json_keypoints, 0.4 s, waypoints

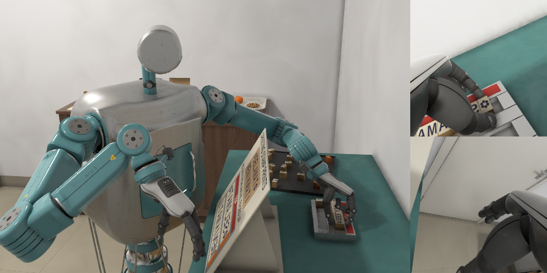R 468 -239 176, 0 0 -100, 100 0 0, 96, tips 15 -12 123, 21 106 124, 4 106 125. L 560 272 38, 23 -33 -92, -82 -57 0, 16, tips 15 -26 125, 16 -69 125, 7 -45 62. Base. Camera 1032 -710 650, -68 66 -32, 71 71 -3
{"right": {"points": [467.9, -238.8, 296.2, 409.9, -238.6, 176.2, 525.9, -238.5, 176.2], "thumb": [15.0, -12.0, 123.1], "index": [21.2, 105.6, 124.3], "middle": [4.0, 106.3, 125.3]}, "left": {"points": [532.0, 311.3, 147.6, 544.8, 261.6, 37.6, 574.3, 282.2, 37.7], "thumb": [15.4, -25.8, 124.5], "index": [15.6, -68.6, 125.2], "middle": [6.6, -45.0, 62.2]}, "base": [0.0, 0.0, 0.000]}

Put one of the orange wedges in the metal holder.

{"left": {"points": [523.1, 321.4, 174.9, 533.1, 272.6, 64.1, 564.3, 293.3, 64.2], "thumb": [15.4, -23.7, 124.5], "index": [15.6, -69.6, 125.2], "middle": [6.6, -43.4, 71.4]}}
